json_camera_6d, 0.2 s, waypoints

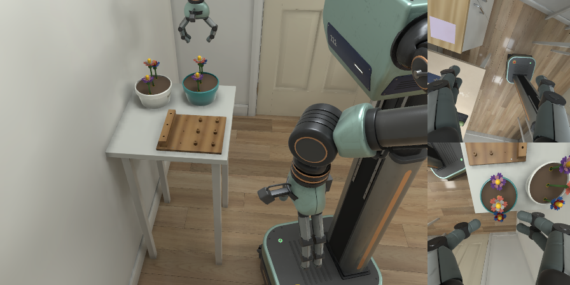R -57 -386 1365, 3 72 69, -99 -7 11, 59, tips 0 -39 137, 12 38 139, -12 38 139. L 157 158 688, 3 72 69, -19 -68 71, 126, tips 0 75 145, 12 -74 147, -12 -74 147. Base. Camera 931, -2 -72 -69
{"right": {"position": [-0.057, -0.386, 1.365], "rotation": [-0.123, 0.689, -0.714, -0.992, -0.067, 0.106], "gripper": 0.059, "thumb": [0.000, -0.039, 0.137], "index": [0.012, 0.038, 0.139], "middle": [-0.012, 0.038, 0.139]}, "left": {"position": [0.157, 0.158, 0.688], "rotation": [-0.981, 0.152, -0.121, -0.192, -0.677, 0.711], "gripper": 0.126, "thumb": [0.000, 0.075, 0.145], "index": [0.012, -0.074, 0.147], "middle": [-0.012, -0.074, 0.147]}, "base": [0.000, 0.000, 0.000]}

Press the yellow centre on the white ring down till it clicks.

{"done": true}
